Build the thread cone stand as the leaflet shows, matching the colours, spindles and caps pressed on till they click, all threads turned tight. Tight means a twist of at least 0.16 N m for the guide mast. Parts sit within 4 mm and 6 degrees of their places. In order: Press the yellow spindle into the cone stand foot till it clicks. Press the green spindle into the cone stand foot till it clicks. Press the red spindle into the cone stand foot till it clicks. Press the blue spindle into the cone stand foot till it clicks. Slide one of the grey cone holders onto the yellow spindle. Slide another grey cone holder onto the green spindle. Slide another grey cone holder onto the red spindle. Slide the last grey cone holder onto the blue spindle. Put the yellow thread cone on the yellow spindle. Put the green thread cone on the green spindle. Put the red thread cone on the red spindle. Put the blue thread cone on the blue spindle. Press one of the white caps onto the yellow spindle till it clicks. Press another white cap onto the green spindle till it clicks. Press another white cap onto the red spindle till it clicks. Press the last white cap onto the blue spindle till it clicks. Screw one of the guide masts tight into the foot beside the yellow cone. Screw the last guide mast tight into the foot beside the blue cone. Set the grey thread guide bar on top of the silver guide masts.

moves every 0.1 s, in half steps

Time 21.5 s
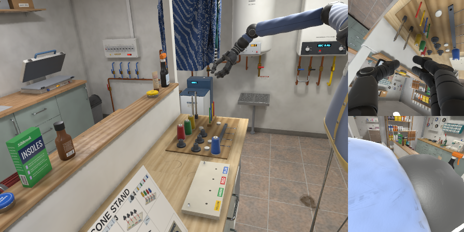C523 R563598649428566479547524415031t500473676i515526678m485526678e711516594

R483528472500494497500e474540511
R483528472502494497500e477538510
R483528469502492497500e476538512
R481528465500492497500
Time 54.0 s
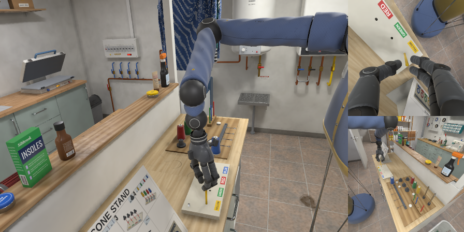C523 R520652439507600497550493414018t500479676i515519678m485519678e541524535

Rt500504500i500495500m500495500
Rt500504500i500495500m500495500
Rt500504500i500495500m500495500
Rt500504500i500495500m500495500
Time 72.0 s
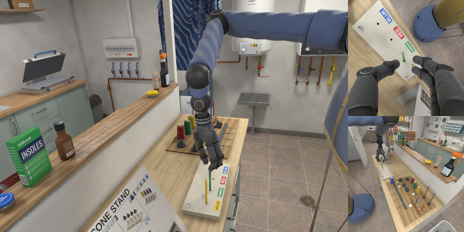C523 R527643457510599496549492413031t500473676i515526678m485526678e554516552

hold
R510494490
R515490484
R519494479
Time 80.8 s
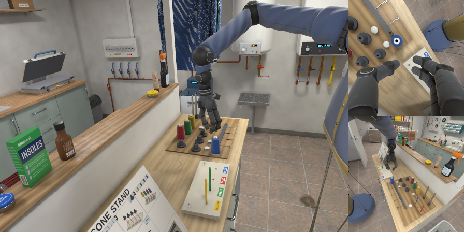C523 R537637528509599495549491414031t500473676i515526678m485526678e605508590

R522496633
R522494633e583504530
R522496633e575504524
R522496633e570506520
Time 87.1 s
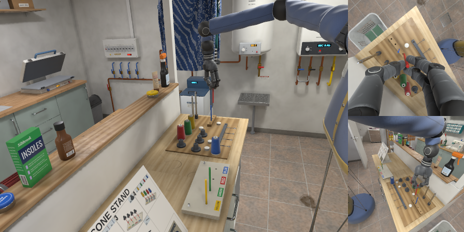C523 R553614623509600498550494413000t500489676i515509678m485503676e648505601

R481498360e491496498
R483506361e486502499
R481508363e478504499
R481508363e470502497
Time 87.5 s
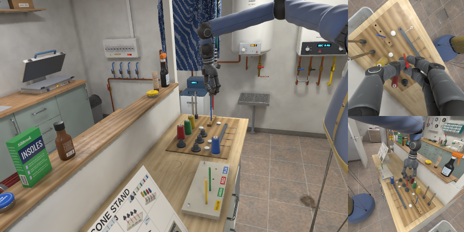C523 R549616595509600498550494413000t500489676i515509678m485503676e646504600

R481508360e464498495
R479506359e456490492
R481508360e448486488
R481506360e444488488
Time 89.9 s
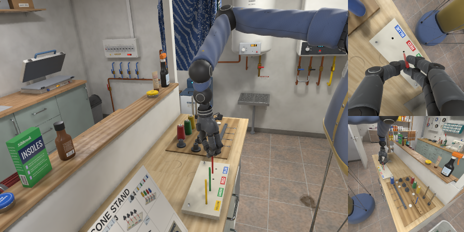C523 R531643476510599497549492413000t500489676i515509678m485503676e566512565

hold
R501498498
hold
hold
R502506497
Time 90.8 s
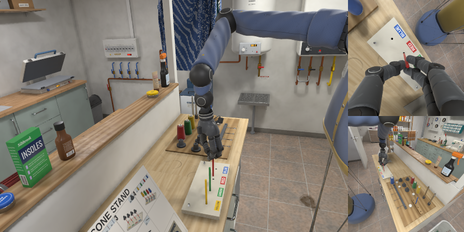C523 R532648477510599496549492413000t500489676i515509678m485503676e567515566

R502520497502500501500
R502516497
R502514497
R500512497
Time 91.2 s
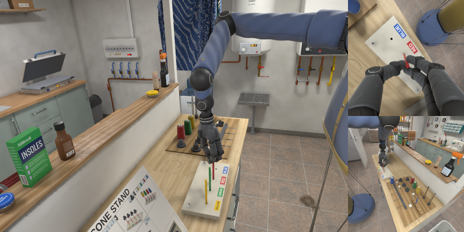C523 R532651477509600497549492413000t500489676i515509678m485503676e566518565

R500510497
R501506498
R502504497
hold
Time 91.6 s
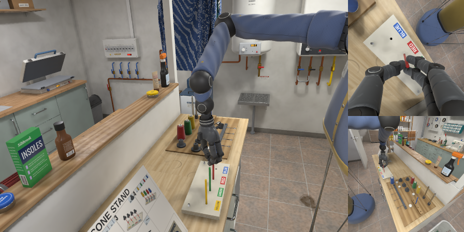C523 R532654477509600497549493413000t500489676i515509678m485503676e566520565

hold
hold
Rt500502499i500496499
Rt500500499i500499500m500499500
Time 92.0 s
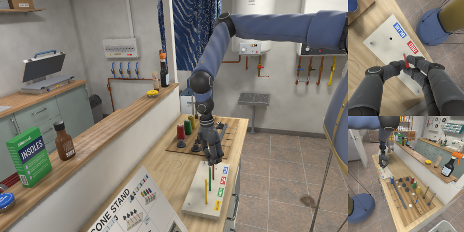C523 R532654477509600497549493413000t500488676i515509678m485503676e566520565

Rt500498500i500502500m500502500
Rt500498500i500503500m500504500
Rt500497500i500504499m500505500
Rt500492500i500508500m500512501
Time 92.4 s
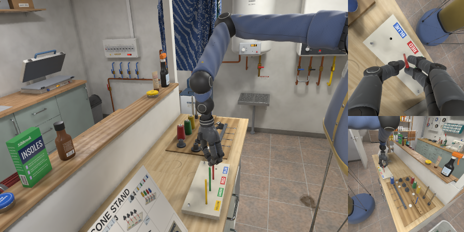C523 R532654477509600497549493413003t500485676i515513678m485507676e566520565

Rt500486501i500514500m500518502
Rt500489500m500516501
Rt500494500m500511501
Rt500498500
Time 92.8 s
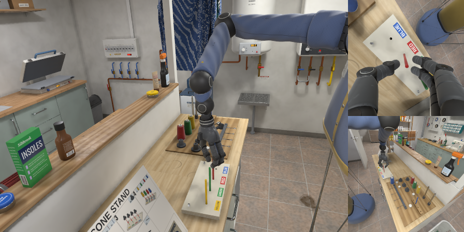C523 R532654477509600497549493413030t500473676i515526678m485525678e566520565

hold
hold
R501490498e503490502
R501476498
R502460497
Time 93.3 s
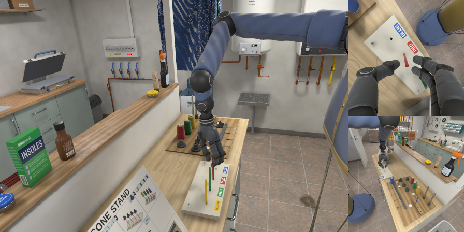C523 R532652477509600497549493413031t500473676i515526678m485526678e566518565

R505450494
R506454492
R506468492
R504484495
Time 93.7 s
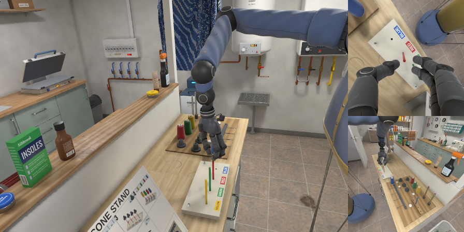C523 R533644476509600497549493413031t500473676i515526678m485526678e567513566

R502494497
hold
R502498497
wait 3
R502498497
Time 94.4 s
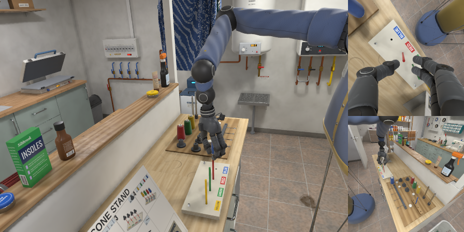C523 R533643476509600497549493413031t500473676i515526678m485526678e567512566

hold
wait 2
R507494490
R515492484
R519496479
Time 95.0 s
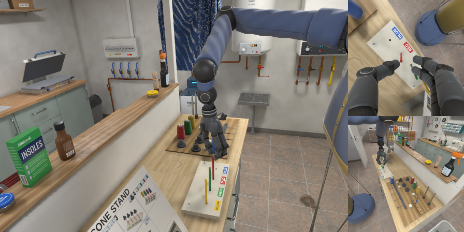C523 R535643475509600497549493413031t500473676i515526678m485526678e567512565

R517502481e495502496
R511506486
R506506492
R504506495
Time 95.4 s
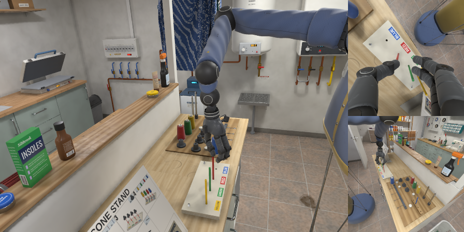C523 R537644472509600497549493413031t500473676i515526678m485526678e565513564

R502504497
R501504498
R501506498
R502508497
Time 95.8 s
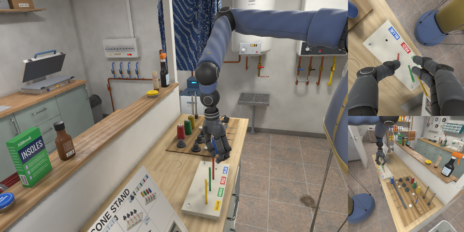C523 R537645472509600497549493413029t500475675i515526678m485526678e565513564

R502512497
R502514497t500496502
R503516500t500494503
Rt500494503
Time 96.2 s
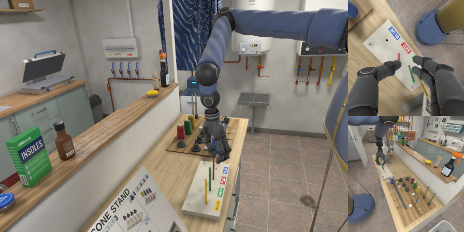C523 R537645472508600498549494413026t500477674i515526678m485526678e565514563

Rt500492504
R502506497t500491504
R502496497t500490505
R501490498t500491504
R496488502
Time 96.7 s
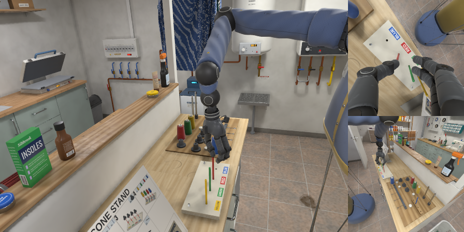C523 R537645472509600498549494413032t500472677i515526678m485526678e565513564

R486492512
R480500520t500503498
R480520520t500505498e507508508
R486534512t500505498e500522503
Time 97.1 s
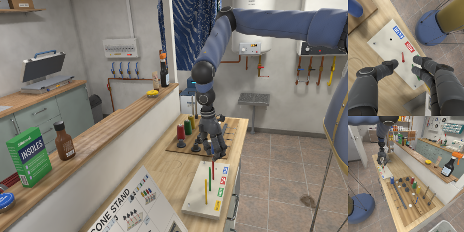C523 R533645476509600497549492413034t500470678i515526678m485526678e567513565

R494536505e499528502
R498528499e499522502
R502514497
hold
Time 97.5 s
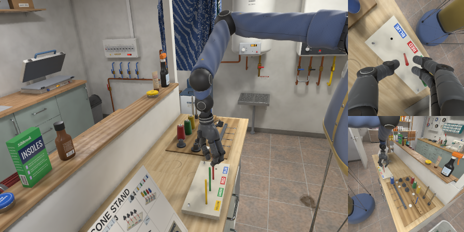C523 R532652477509599497549492413031t500472677i515526678m485526678e566517565

hold
hold
R500496497t500505500i500496500m500496500
R498496496i500495500m500495500
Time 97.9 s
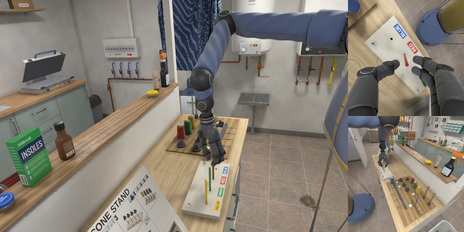C523 R532652477509600497549493413030t500473677i515525678m485525678e566517565

Rt500506500i500495500
R500498497t500506500i500495500m500495500
Rt500505500i500495500m500495500
Rt500505500i500495500m500495500
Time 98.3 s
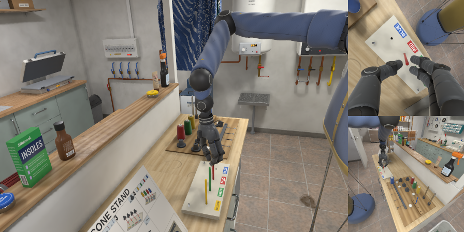C523 R532652477509600497549493413016t500481677i515519678m485519678e566517565

Rt500505500i500495500m500495500
Rt500505500i500495500m500495500
Rt500505500i500495500m500495500
Rt500505500i500495500m500495500
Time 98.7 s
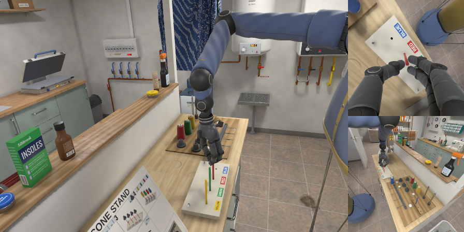C523 R532652477509600497549493413004t500487677i515513678m485513678e566517565

Rt500505500i500495500m500495500
Rt500501500i500499500m500495500
Rt500505498i500496498m500498499
Rt500510495i500492496m500495497
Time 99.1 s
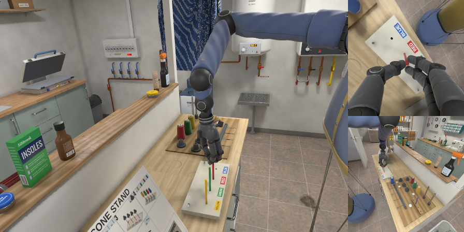C523 R532652477509600497549493413000t500489677i515512678m485508678e566517565

R502496497t500514493i500488495m500493496
R502492497i500489495
Ri500488495m500495498
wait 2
Rt500506497i500494498m500498499
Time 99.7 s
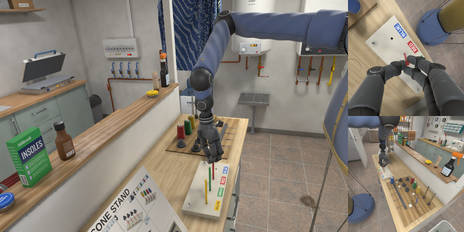C523 R532652477509600497549493413000t500491676i515511678m485504675e566517565

Rt500501500i500501500m500501500
Rt500499500i500502500m500502500
Rt500498500i500503500m500503500
Rt500497499i500504499m500504500
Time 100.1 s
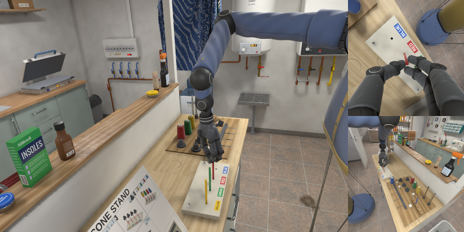C523 R532651477509600497549493413000t500488677i515513678m485506675e566517565

Rt500492499i500507500m500509501
Rt500483499i500513500m500517502
Rt500487500i500510500m500516502
Rm500512502
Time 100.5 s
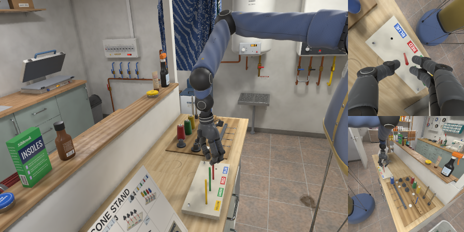C523 R532651477509600497549493413028t500473676i515525678m485522677e566517565

Rm500506501
R501490498
R501478498
R502464501
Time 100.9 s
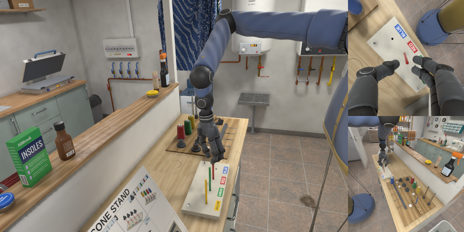C523 R532648477509600497549493413031t500472676i515526678m485526678e566516565

R503452510
R506450535
R509458567e562470547
R513472598e581476559
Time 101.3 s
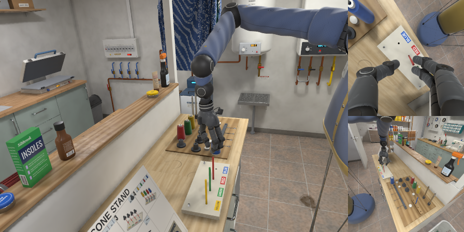C523 R533639487509600497549493413031t500472676i515526678m485526678e574509571

R516482621e598488569
R515490632e605496570
R517498636e602500560
R517500633e598502552
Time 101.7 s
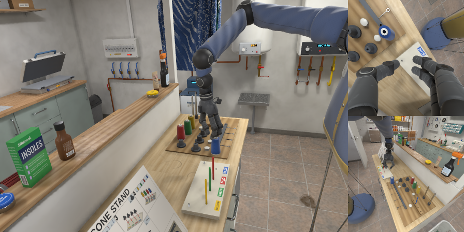C523 R537638516509600496550492414031t500472676i515526678m485526678e596507585

R517500633e595506547
R517500633e588508539
R517500636e583508533
R517502636e581506529
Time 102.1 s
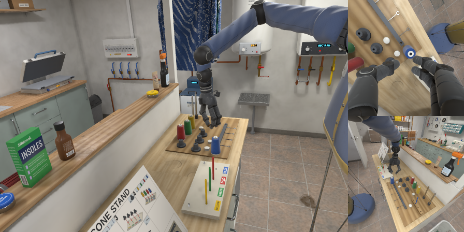C523 R540639545509599496550492414031t500472676i515526678m485526678e615508594

R517500636e575506524
R518500635e565510520
R517500633e554510516
R517500633e546508512
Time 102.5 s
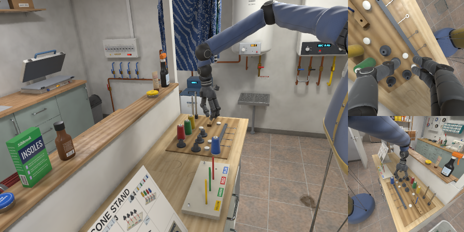C523 R543640574509599495549492414031t500472676i515526678m485526678e630510599

R516500635e534508508
R517500636e530512507
R516500635e515508504
R516500635e506506502
